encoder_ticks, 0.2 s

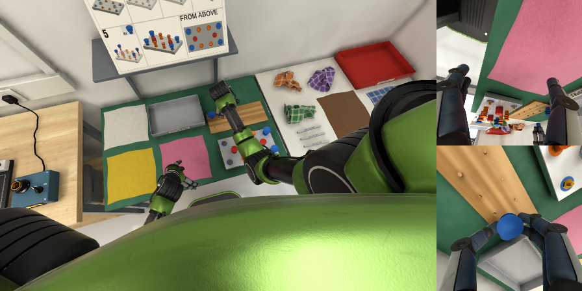R joints -10 12 85 -23 -69 -139, 580 -166 907, -7 4 -100, -88 48 8, 26, tips 0 -22 144, 12 22 146, -12 21 146. L joints -36 -35 119 -31 -50 -104, 300 83 882, 12 -32 -94, 94 35 0, 126, tips 0 75 145, 12 -74 147, -12 -74 147. Torso joints 750. Base. Head -15 69. Camera 86 -14 1730, 35 -9 -93, -26 -97 0
1935,2185,3011,1790,1261,471,26,0,-22,144,12,22,146,-12,21,146,1640,1654,3403,1701,1481,867,126,0,75,145,12,-74,147,-12,-74,147,750,0,0,2048,1878,2830

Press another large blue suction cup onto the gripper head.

1916,2137,3075,1773,1220,511,12,0,6,132,12,-5,135,-12,-1,137,1640,1654,3403,1701,1481,867,126,0,75,145,12,-74,147,-12,-74,147,750,0,0,2048,1879,2830
